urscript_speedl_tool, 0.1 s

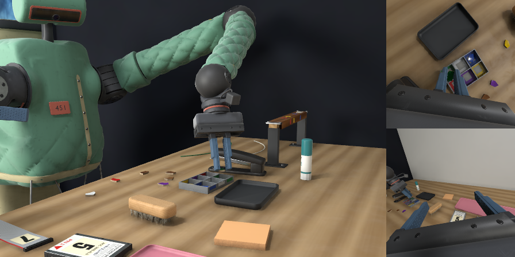R -274 57 571, 100 9 -2, 0 -17 -98, 110. L 67 216 900, 8 91 -41, -98 1 -19, 16. Camera 258, 0 14 99, 100 1 0

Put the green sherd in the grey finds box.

speedl(in_tool([0.000, 0.000, 0.000, 0.00, 0.00, 0.00]), a=5) # right
rq_move(0) # right
speedl(in_tool([-0.012, 0.001, 0.030, 0.00, 0.00, 0.00]), a=5) # left
rq_move(225) # left
